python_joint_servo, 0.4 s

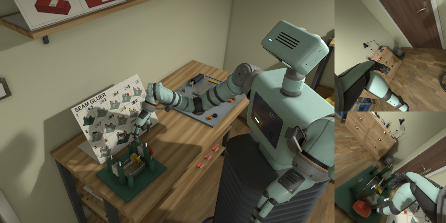R joints 32 29 0 106 81 -112 27, 513 -232 181, 2 1 -100, 84 55 2, 53, tips 13 7 104, 18 72 106, 3 72 106. L joints 116 119 -70 128 137 -115 92, 318 392 475, 0 0 -100, -94 -34 0, 81, tips 13 10 103, 18 -89 104, 3 -90 105. Torso joints 308. Base. Camera 608 659 992, -18 -77 -61, -97 23 0
right.servo_j([0.559, 0.498, -0.005, 1.844, 1.408, -1.961, 0.471])
right.gripper.move(0.053)
right.move_thumb(0.013, 0.007, 0.104)
right.move_index(0.018, 0.072, 0.106)
right.move_middle(0.003, 0.072, 0.106)
left.servo_j([2.028, 2.079, -1.228, 2.226, 2.387, -2.015, 1.600])
left.gripper.move(0.081)
left.move_thumb(0.013, 0.010, 0.103)
left.move_index(0.018, -0.089, 0.104)
left.move_middle(0.003, -0.090, 0.105)
torso.move(0.308)
base.move(0.000, 0.000, 0.000)

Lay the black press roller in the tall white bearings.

right.servo_j([0.375, 0.636, 0.169, 2.061, 1.534, -2.029, 0.629])
right.gripper.move(0.054)
right.move_thumb(0.013, 0.006, 0.104)
left.servo_j([2.028, 2.080, -1.228, 2.225, 2.386, -2.014, 1.598])
